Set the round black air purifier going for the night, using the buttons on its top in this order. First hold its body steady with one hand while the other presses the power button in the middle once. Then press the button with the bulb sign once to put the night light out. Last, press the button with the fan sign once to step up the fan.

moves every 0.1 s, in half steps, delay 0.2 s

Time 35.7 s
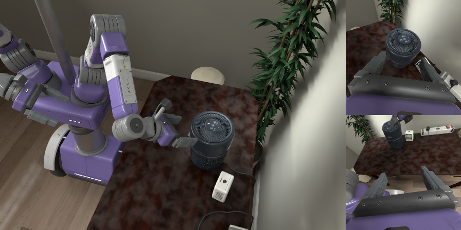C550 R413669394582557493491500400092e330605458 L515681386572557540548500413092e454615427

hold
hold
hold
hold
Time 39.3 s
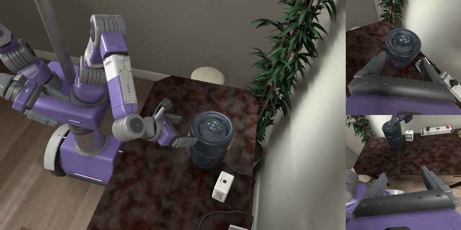C550 R413669394581557493491500400092e330605458 L515681386572557540548500413092e454615427

hold
hold
hold
hold
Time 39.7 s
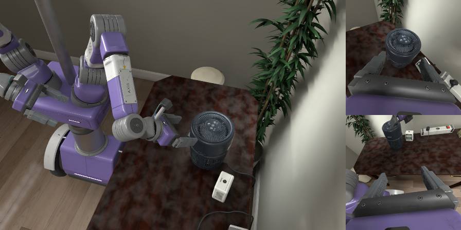C550 R413669394581557493491500400092e330605458 L515681386572557540548500413092e454615427

hold
hold
hold
hold
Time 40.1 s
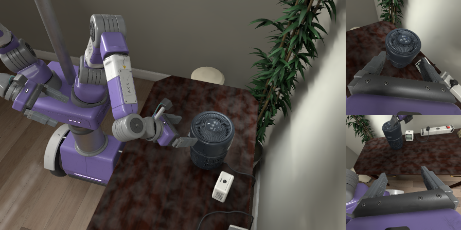C550 R413669394581557493491500400092e330605458 L515681386572557540548500413092e454615427

hold
hold
hold
hold
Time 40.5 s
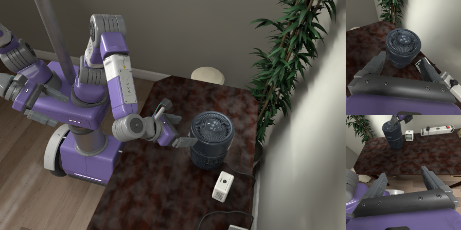C550 R413669394581557493491500400092e330605458 L515681386572557540548500413092e454615427

hold
hold
hold
hold
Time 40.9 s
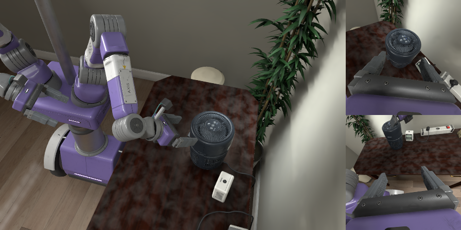C550 R413669394581557493491500400092e330605458 L515681386572557540548500413092e454615427

hold
hold
hold
hold
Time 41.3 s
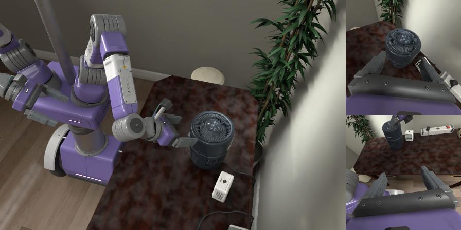C550 R413669394581557493491500400092e330605458 L515681386572557540548500413092e454615427

hold
hold
hold
hold
